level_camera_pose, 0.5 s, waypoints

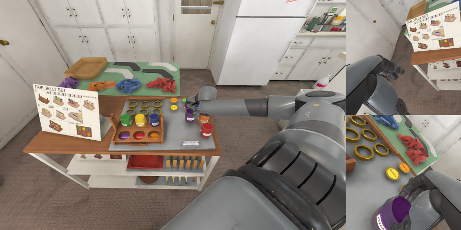R 110 567 578, 1 100 -1, -35 1 94, 52, tips 17 12 124, 27 80 125, 6 81 125, -13 40 59. L -554 248 -20, 0 100 0, 57 0 -82, 96, tips 17 13 122, 29 -106 123, 6 -107 125, -18 -107 121. Base. Head -35 46. Camera 693, 0 72 69, 100 0 0
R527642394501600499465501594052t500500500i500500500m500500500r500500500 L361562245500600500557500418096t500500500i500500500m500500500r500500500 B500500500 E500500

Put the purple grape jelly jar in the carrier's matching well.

R517614392501600499465501594038t501521497i499489499m500490498r500501498
